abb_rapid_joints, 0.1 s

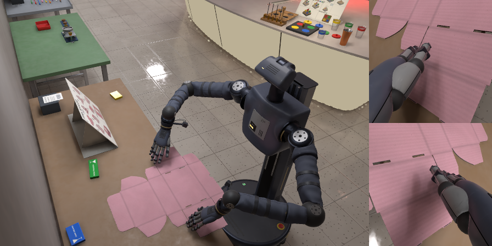R joints 59 57 -59 107 71 -75 11, 512 -248 835, -19 -13 -97, 81 55 -23, 28, tips 55 104 74, 26 141 100, 5 152 103, -17 144 98, -39 121 88. L joints 64 57 -68 102 74 -68 6, 530 243 817, -17 12 -98, -77 60 21, 30, tips 55 -104 74, 27 -143 97, 5 -153 102, -18 -145 97, -39 -121 88. Torso joints 598. Base. Camera 1040 853 2045, -38 -67 -64, -88 48 3
T_ROB_R: MoveAbsJ [59.4,57.4,-59.5,107.5,71.3,-75.2,10.8], vmax, fine, tool0;
T_ROB_R: g_MoveTo 27.9;
T_ROB_R: Set_thumb [55.3,103.9,74.2];
T_ROB_R: Set_index [26.1,141.3,99.8];
T_ROB_R: Set_middle [4.6,152.4,102.9];
T_ROB_R: Set_ring [-17.3,144.5,98.0];
T_ROB_R: Set_little [-39.1,120.8,88.0];
T_ROB_L: MoveAbsJ [64.1,56.6,-67.9,102.4,74.5,-68.1,5.6], vmax, fine, tool0;
T_ROB_L: g_MoveTo 29.7;
T_ROB_L: Set_thumb [55.1,-103.6,74.4];
T_ROB_L: Set_index [26.9,-143.1,97.1];
T_ROB_L: Set_middle [4.9,-153.4,102.4];
T_ROB_L: Set_ring [-17.9,-144.6,97.3];
T_ROB_L: Set_little [-39.3,-121.0,87.8];
Set_torso [597.5];
Set_base [0.0,0.0,0.0];

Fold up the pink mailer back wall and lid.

T_ROB_R: MoveAbsJ [58.2,57.8,-61.1,115.4,64.9,-70.6,19.0], vmax, fine, tool0;
T_ROB_R: g_MoveTo 28.4;
T_ROB_R: Set_index [26.7,143.8,96.4];
T_ROB_R: Set_middle [4.9,153.2,101.8];
T_ROB_R: Set_ring [-17.2,144.6,97.8];
T_ROB_R: Set_little [-39.6,123.0,85.1];
T_ROB_L: MoveAbsJ [62.7,57.6,-66.1,99.2,78.3,-63.2,-2.0], vmax, fine, tool0;
T_ROB_L: g_MoveTo 29.6;
T_ROB_L: Set_thumb [55.2,-103.5,74.4];
T_ROB_L: Set_index [26.8,-142.6,97.7];
T_ROB_L: Set_middle [4.9,-152.4,102.4];
T_ROB_L: Set_ring [-17.2,-144.7,97.9];
T_ROB_L: Set_little [-39.8,-123.0,85.0];
Set_torso [596.5];
